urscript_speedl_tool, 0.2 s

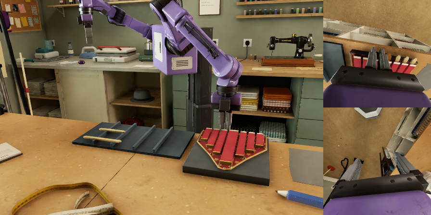R -362 94 1404, 0 100 0, 23 0 -97, 94. L 210 372 886, 0 100 0, 94 0 -34, 11. Camera 408, -1 31 95, 100 3 0

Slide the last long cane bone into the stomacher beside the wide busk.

speedl(in_tool([0.000, 0.000, 0.000, 0.00, 0.00, 0.00]), a=5) # right
rq_move(0) # right
speedl(in_tool([-0.002, 0.000, -0.002, 0.02, 0.02, 0.00]), a=5) # left
rq_move(185) # left
